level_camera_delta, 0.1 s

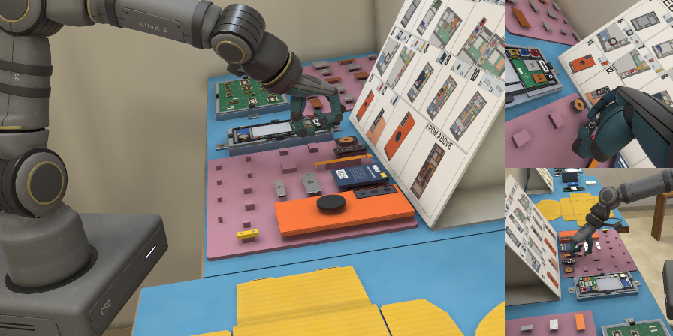R 65 310 825, 5 100 2, 93 -6 37, 9, tips 15 24 91, 14 55 92, 5 37 62. Base. Camera 352, -6 39 92, 99 14 0

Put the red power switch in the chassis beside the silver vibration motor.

R533513467498522503500t500500500i500500500m500500500 B500500500
